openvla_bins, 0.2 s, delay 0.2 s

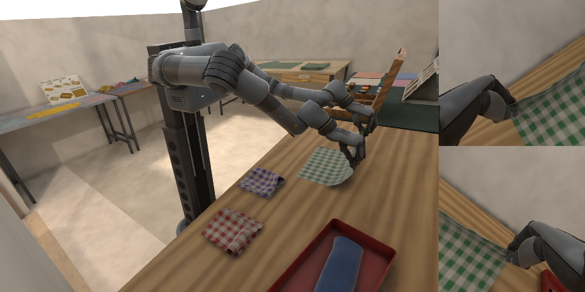R 461 49 751, 32 88 34, 74 -1 -67, 0, tips 17 42 123, 24 53 126, 6 48 125, -13 48 121. L 616 -58 923, 27 92 28, -74 1 67, 0, tips 15 -42 124, 24 -51 125, 6 -52 125, -13 -48 121. Base. Camera 1379, -11 -88 -47

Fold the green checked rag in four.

117 126 138 123 131 124 0 128 128 128 128 128 128 128 128 128 128 128 128 118 125 137 126 130 125 0 128 128 128 128 128 128 128 128 128 128 128 128 128 128 128
